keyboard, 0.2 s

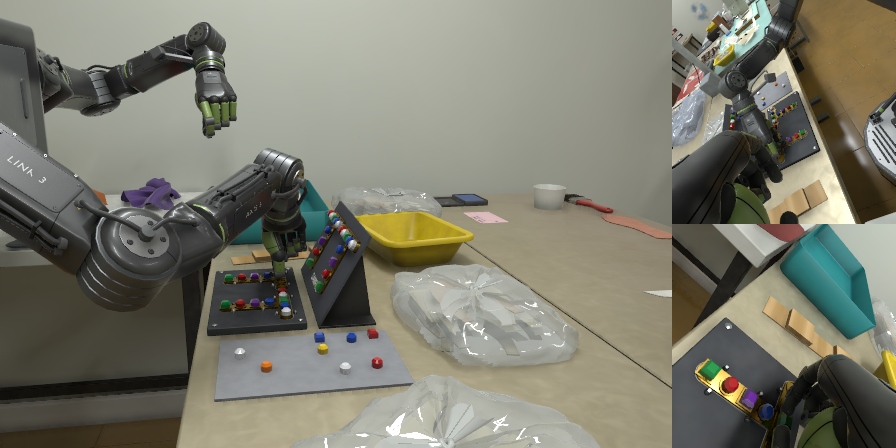R -99 320 939, 10 100 1, -15 0 99, 2, tips 18 34 106, 19 58 108, 6 44 70, -10 41 62, -21 39 56. L -258 101 1159, 0 100 0, -32 0 95, 17, tips 17 -25 106, 17 -70 108, 6 -44 74, -10 -40 66, -21 -39 59. Base. Camera 1098, 0 23 97, 100 0 0

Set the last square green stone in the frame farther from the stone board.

R> d1 f3 x2
